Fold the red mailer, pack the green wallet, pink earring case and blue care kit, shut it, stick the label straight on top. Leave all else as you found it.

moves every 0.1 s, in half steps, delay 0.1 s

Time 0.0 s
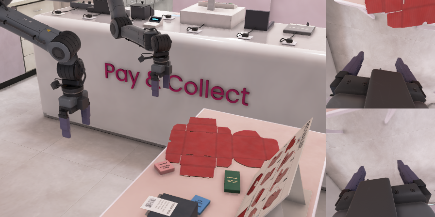C525 R432657540500600500455500411094e367559559 L502665645500600500455500411094e454614721

hold
B501495500
B505485500
B508475500
B508474500
B504484500
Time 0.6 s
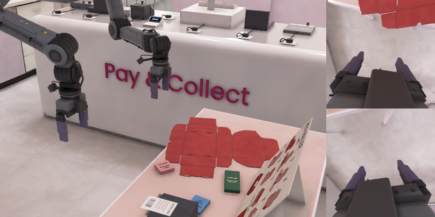C525 R431657535500600500455500411094e366559553 L501666639500600500455500411094e453614715

hold
hold
hold
hold
hold
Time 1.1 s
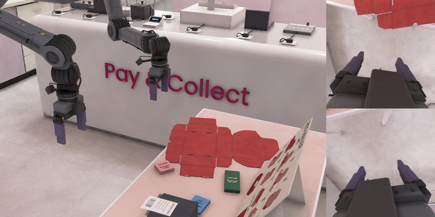C525 R430657530500600500455500411094e365559549 L500666635500600500455500411094e452614711

hold
L526484482500512493460
L550468462498524486460
L561460453497528483460
L557464455497528483500
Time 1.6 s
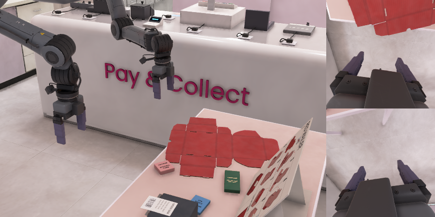C525 R430657530500600500455500411094e365559549 L507661629507600499445503416094e456611709

L557464455497530483500
L559462454497530483460
L559462454497528483460
L557464455496528482460
L557462455496528482460
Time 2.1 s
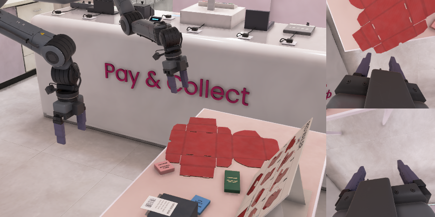C525 R430657530500600500455500411094e365559549 L523651616521597493425512434051e469603701

L557462455497528483460
L559462454497528483470
L553464457497526483500
L532478474497516490500
hold
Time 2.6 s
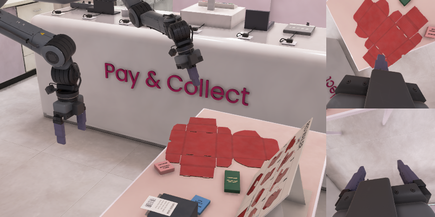C525 R430657530500600500455500411094e365559549 L537642606533593484414522453000e479592695

L500500500500500500500
L500500500
hold
hold
R507500500498498499500
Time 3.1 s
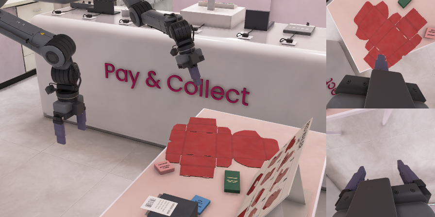C525 R430657530500600500455500411094e365559549 L539641604533593483414523455000e480591694

R526502502498494496500
R550502502495488489500
R575502505492482484500
R600500509490476480500e531534508
R622494512485472477500e538544513
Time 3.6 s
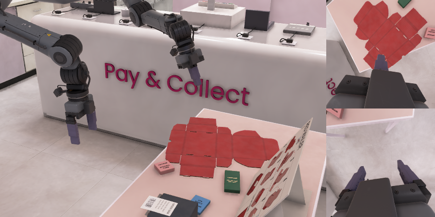C525 R443657531509599496465499406094e369562549 L538641604533593483414523455000e480591694

R637490516482470474500e543548516
R649480519478470472500e550550519
R658470524477470471500e556552526
R659462527474474471500e560556534
R654454530473478473500e559558541
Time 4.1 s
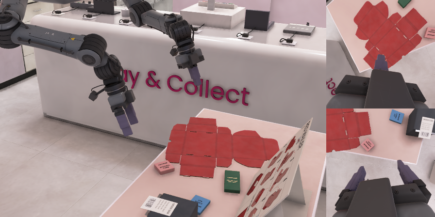C525 R478653536534593485489488401094e382575554 L538641604534593483414523455000e480591694

R641450534473482476500e562558548
R628448531474488481500e563556553
R611450531478492486500e562552560
R591456531480496493500e561550566
R571466535486500499500e557544571
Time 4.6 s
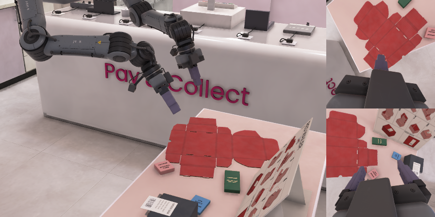C525 R515640544554580472500467406094e400590568 L539641604534593483414523455000e480591694

R552480538491500506500e555540574
R538490540497500510500e550534574
R523500544502500514500e545528570
R513508547505498516500e539520568
R505514551510496517500e535516565
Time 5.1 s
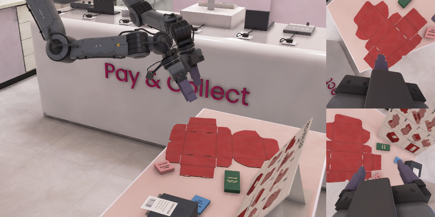C525 R529635556547582468504462408094e415600588 L539641604533593483414523455000e480591694

R501518553511496518500e529512558
R498518550511496515500e525508550
R497516545511494513500e519504541
R494514535510494510500e515502533
R496510526509496509500e511502523
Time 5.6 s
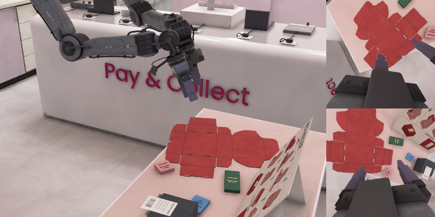C525 R529640569536591480514474404094e423603603 L539641604533593483414523455000e480591694

R498504516e508500513
Re502500504
R500500500500500500500
hold
hold
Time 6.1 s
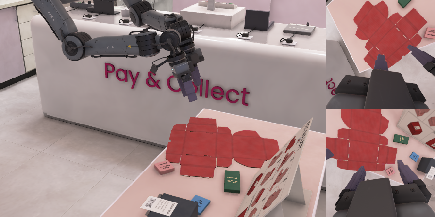C525 R528641572534593483515477404094e424603606 L539641604533593483414523455000e480591694

R500498500500500500460
R500498500500500500460
R500500500500498500460
R500500500500498500460
R500500500500500500460
R500500500500500500460
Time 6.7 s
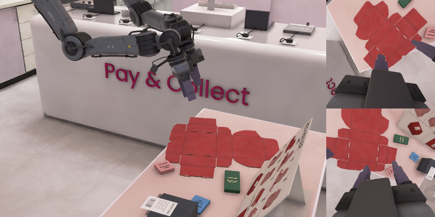C525 R528641572534593483516477404058e424603606 L539641604533593483414523455000e480591694

R500500500500500500460
R500500500500500500465
hold
hold
hold
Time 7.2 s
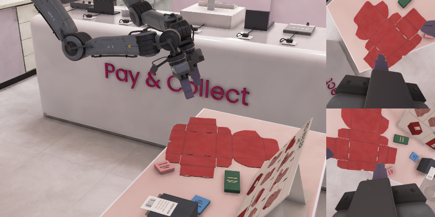C525 R528641572534593483516477404000e424603606 L539641604533593483414523455000e480591694

R500502500 L500502500
R500510500e501510498 L500510500e502510501
R500522500e501522498 L500520500e502522501
R500532500e502534501 L499532502e500534500
R500540500e502538501 L500540500e500540500
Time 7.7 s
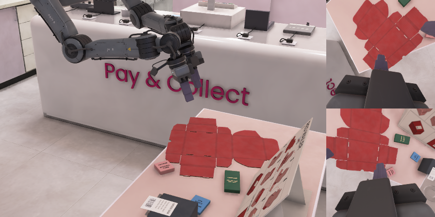C525 R528644572534593483516477404000e424606606 L539644604534593483414523455000e480593694

R500548500e498542499 L500550500e500542500
R498550499e498542499 L500550500e500542500
R500544500e500540500 L500544500e500540500
R500540500e500540500 L500540500e500540500
R500540500e500540500 L500540500e500540500
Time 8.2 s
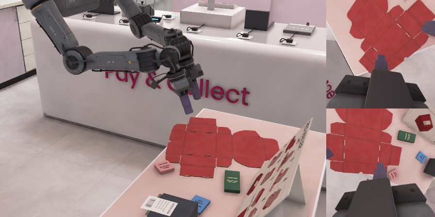C525 R528656572534593483516477404000e424617606 L538656604533593483414523455000e480604694

R500538500e500540500 L500538500e500540500
R500540500e502540501 L500538500e500540500
R500540500e500540500 L500540500e500540500
R500540500e500540500 L500540500e500540500
R500538500e500540500 L500540500e500540500
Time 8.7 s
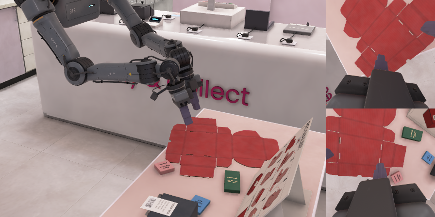C525 R528667572534593484516477404000e424628606 L539667604533593483414523455000e480615694

R500540500e500540500 L500540500e500540500
R500540500e500540500 L500538500e500540500
R500538500e500540500 L500538500e500540500
R500538500e500540500 L500538500e500540500
R500538500e502540501 L500538500e500540500
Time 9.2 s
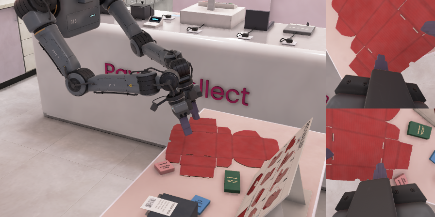C525 R528679572534593483516477404000e424639606 L538679604533593483414523455000e480627694

R500540500e500540500 L500540500e500540500
R500540500e500540500 L500540500e500540500
R500534500e503540500 L500534500e500540500
R500524500e503536500 L500524500e500538500
R500512500e502520501 L500512500e500522500
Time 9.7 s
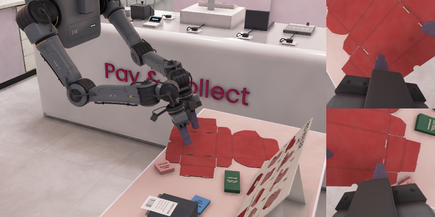C525 R528689572534593483516477404000e424650606 L538689604533593483414523455000e480638694

hold
hold
hold
L500502500
hold
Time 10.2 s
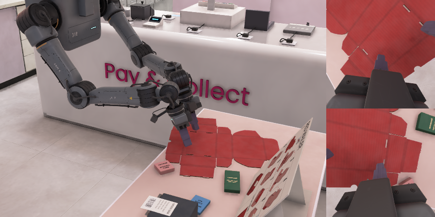C525 R528690572534593483516477404000e424653606 L538690604533593483414523455000e480640694

R500506500 L500506500
R500518503 L499518502
R498526506 L498528506
R496528505500502500500 L498528506
R498528503 L499526504
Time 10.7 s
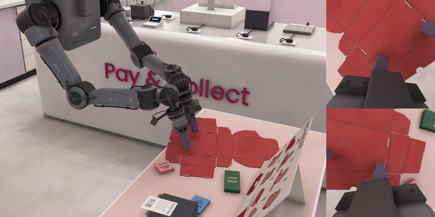C525 R528694573534593483516477404000e424653606 L538694605533593483414523455000e480641695

R499524502 L500524500
R500516500 L500516500
L499516502
R499514502
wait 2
R504514515 L505516516
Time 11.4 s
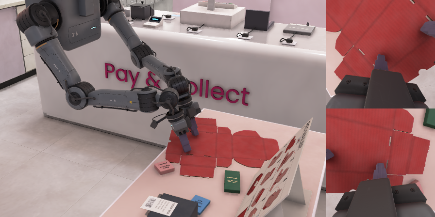C525 R528697573533593483515477404000e423654606 L538697605534593483414523455000e480641695

R509516531 L512516531
R512516551 L519516549
R513518567 L522518565
R511518577 L525520575
R507520582 L525520575
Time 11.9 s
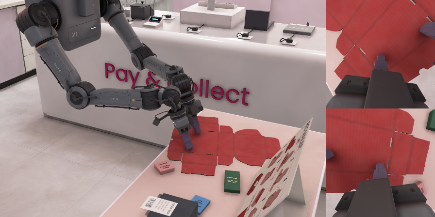C525 R531696579534592482515476404000e424654608 L542696611534592482414523455000e480645701

R503520581 L524520572
R500520582 L525520570
R492518579 L523520564
R489518573 L523520556
R487518562 L519520546
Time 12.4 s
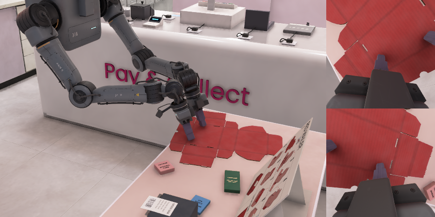C525 R533696596534592482515476404000e424655612 L549696626534592482414522455000e480650710

R485518551 L517520535
R487518535 L511518523
L504518515
hold
hold
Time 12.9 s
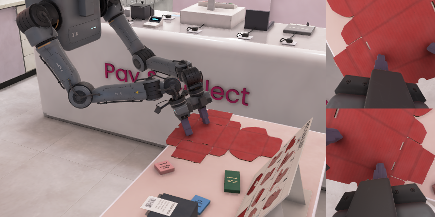C525 R532697605534592482515476404000e422656614 L552697631533593482414523455000e481651713

R486488502506506502500 L498488523499492502500
R478464489509514501500 L497464535498484503500
R475466470511522498500 L496466539494474505500
R475484452512528497500 L499484539491468506500
R473498448512530497500 L497498545489466505500
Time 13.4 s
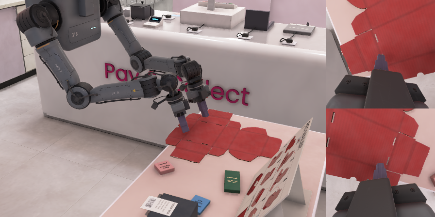C525 R527691601533593484503482402000e421657615 L552691638533593484421518442000e478653714

R473500453512530497500 L496502549490464507500
R473502453512530497500 L496502549490464507500
R473500448510530497500 L497500545490466507500
R472500450510530497500 L499500546490466507500
R473504453511528495500 L497504545491466506500
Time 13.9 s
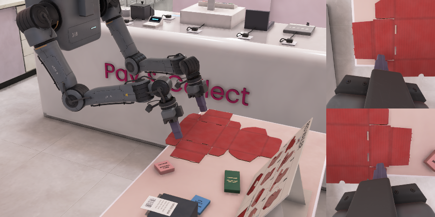C525 R520691587531594485474494404000e417659615 L551691651532594485444506418000e471659720

R479524465510522497500 L497524535494472505500
R488542479506516499500 L496542522495482504500
R498532499 L496532505497492500500
R505510511500502500500 L494512491
R506490509 L498490486
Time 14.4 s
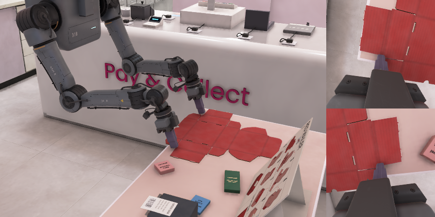C525 R516697581531594486459500409000e414661615 L550697657531594486460500409000e467662724

R504476505 L497476490
R505466511 L495466486
R505464514 L493466485
R500486500 L500486500
R495514484 L507512515
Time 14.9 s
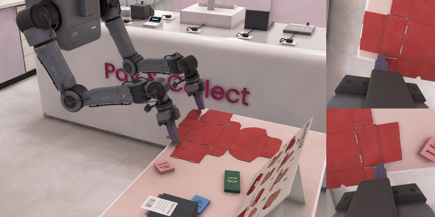C525 R517690583531594486459500409000e415660615 L549691655532594486459500409000e468661722

R492532487 L505532516
R497536498 L501536506
R502520504 L498520496
R506498509 L495498489
R508476513 L495476484
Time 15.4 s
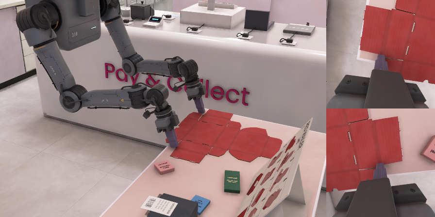C525 R516697581531594486459500409000e414661615 L550697657531594486459500409000e467662724

R509464519 L493464480
R514462532 L485462467
R520470547 L480468453
R525482558 L474480441
R527498564 L470498436
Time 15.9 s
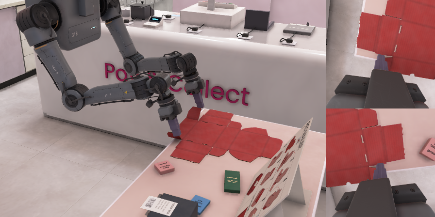C525 R520687588531594485459499409000e417659614 L547687649532594487459501409000e469660720

R523504556 L476502448
R521508550 L478508452
R518520540 L482520460
R514528532 L485528467
R510534524 L488534476
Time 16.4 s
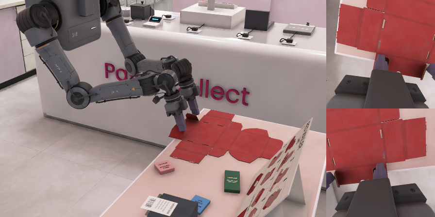C525 R525690601531594486459500409000e420658617 L541690636532594486459501409000e471658715

R505534516 L493534485
R501522508 L498522493
R500508503 L498508499
L498504499
hold
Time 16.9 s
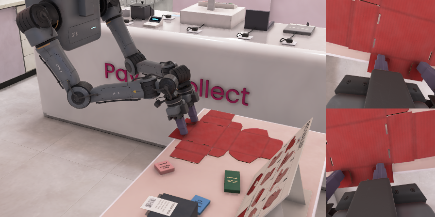C525 R527695604531594486459500409000e420658618 L540695633532594486459500409000e471657714

R498498499 L499498502
R496472492 L504472508
R494440481 L511440515
R504430461499500494500 L533430519498500496500
R514436441495502489500 L557436520496500492500
R526456427494502488500 L579456520495502486500
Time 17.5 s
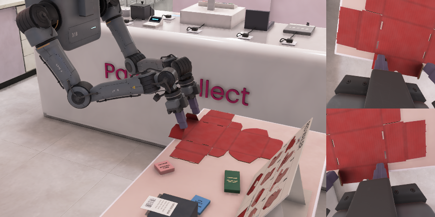C525 R526685600533594486459500409000e421657617 L543685636533593485459500409000e472657714

R539478419493502485500 L590480516493502485500
R548504421492502484500 L595504509492502484500
R554520423492502484500 L594520504492502484500
R557528425493502485500 L593528501493502485500
R557530425493502485500 L595528502495502484500e547468507
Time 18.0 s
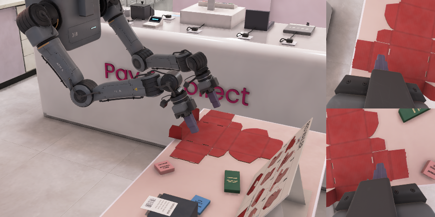C525 R537681579544587479458500409000e427653611 L567682639544587479457500409000e481651715

R553534430492502484500 L589532500493502485500
R545540441492502487500 L576540501492502487500
R529550464496502492500 L543550499
R514552488 L515554496498500496500
R504538508 L498538489
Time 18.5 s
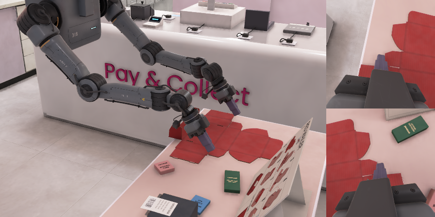C525 R550691562553581474456500410000e435645606 L588691640553580474456500410000e491643714

R504514515 L492516487
R506492512 L495490489
R505476506 L498476493
R507466510 L494466488
R506466512 L492466487
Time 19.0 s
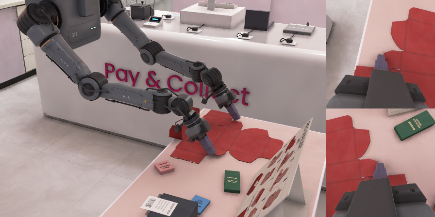C525 R551694564553580473456500410000e436644607 L587694637554580474456500410000e491643712

R500486500 L500486500
R493512485 L508512516
R491532486 L505532516
R495534496 L499536504
R501520506 L496520495
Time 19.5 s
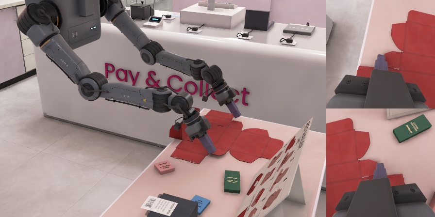C525 R551693563554580474456500410000e436644607 L588693639554580474456500410000e491643713

R506498509 L497498490
R508478513 L495476486
R510464517 L491464481
R516462532 L484462468
R523468546 L477468454
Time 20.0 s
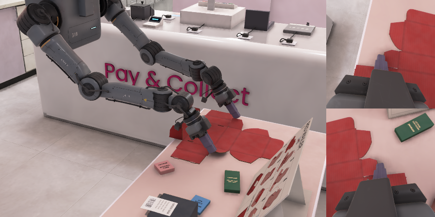C525 R551693565553580473456500410000e436644607 L587693637554580474456500410000e490643712

R528478560 L471478442
R528496567 L464494437
R522506555 L470504449
R524508549 L475508452
R521518540 L482520460
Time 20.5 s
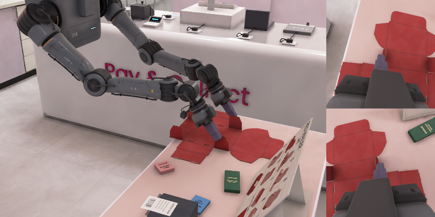C525 R558686579553580474456500410000e440641612 L580686623554580474456500410000e489640705

R515528533 L484528468
R511536523 L488534476
R505536516 L489536485
R491526516 L483528500
R474518518 L472518514
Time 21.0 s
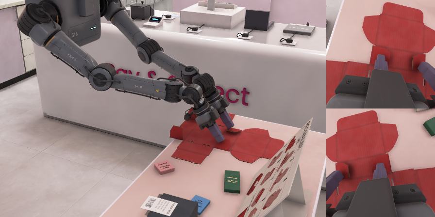C525 R562694586554580474456500410000e444638616 L576694615554580474456500410000e488636698

R461514526500500500500 L461516526502502501500
R452514529 L453516530
R452516529 L454516529
R460516525502502504500 L460516525
R473514517 L473516517
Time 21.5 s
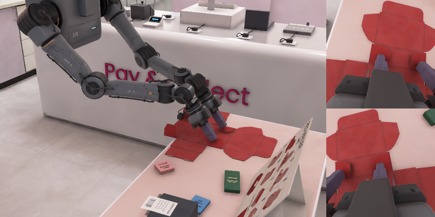C525 R555694592555579473455500411000e435648618 L569694620555579473456500410000e483646707

hold
hold
hold
R493484492 L502486511
R497456480502498504500 L514456515502500504530
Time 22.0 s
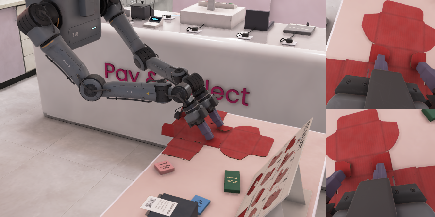C525 R552695593554579472454500411000e432650619 L566695621555579473456500410000e482649709

R503436472504498505500 L521436515505500511500
R500436476506498509500 L521438513507500520500
R493450485505498514500 L509456511510500527500
R483468493508500516500 L498474513510500530500
R480476497510500517500 L494482515512500531500
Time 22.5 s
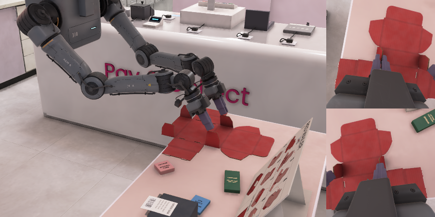C525 R551680588547585477456500410000e436646615 L570681625540589478456498410015e485643704

R477476501509500519500 L499484514512500531500
R469476502507500520500 L508494513512500531500
R462482505509500521500 L509502514512500528500
R472490504508500513500 L503504510507502518500
R490496503504500505500 L500502503
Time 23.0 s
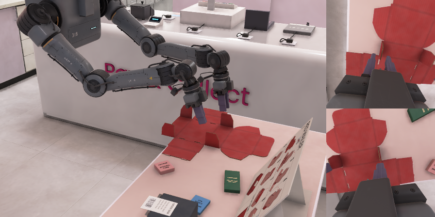C525 R543674588532594485456500410000e439643614 L571679629514598488456495410030e493627694

hold
hold
hold
hold
L502518497
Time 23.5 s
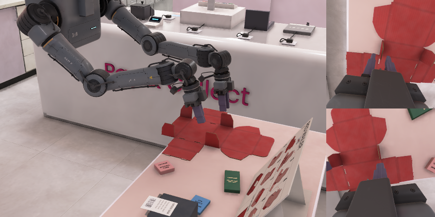C525 R542674589530594485456500410000e439643614 L570679629513598488456495410030e494625694

L506536495500500497500
L506542492
L505540494502498497500
L505524496
hold
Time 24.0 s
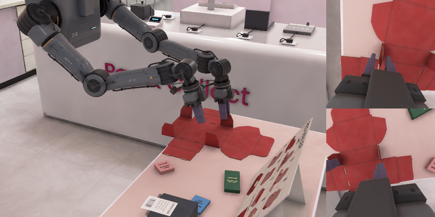C525 R542674589530594485456500410000e439643614 L572688628515598489456497410030e495621692

hold
L499500502500500500470
hold
hold
hold
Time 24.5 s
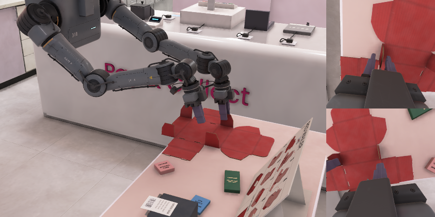C525 R542674589530594485456500410000e439643614 L572689628516598489456497410030e495620692

hold
hold
hold
hold
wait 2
R500502500500500503500 L497498500499500487500e485550524
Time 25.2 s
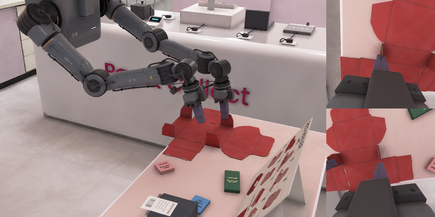C525 R542674589530594485456500410000e439643614 L572689628516598489456497410002e495621692

R500502500502500504500 L493496500500500473500
R496502502504500505500 L486498502496500468500
R496504499502500507500 L486496502489500467500
R498502499501500506500 L488496503486500468500
R500502500504500505500 L488498503485500469500
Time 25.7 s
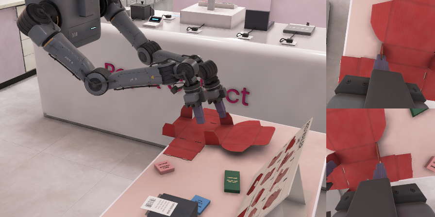C525 R542675589526596487456500410000e441641613 L570687628539591485457504410002e488639702

R500502500504500505500 L486500505485500469500
R497502500502500507500 L486500505484500468500
R497502500502500507500 L486500505484502468500
R500502500504500505500 L486502505485502469500
R500502500504500505500 L488502506485500469500
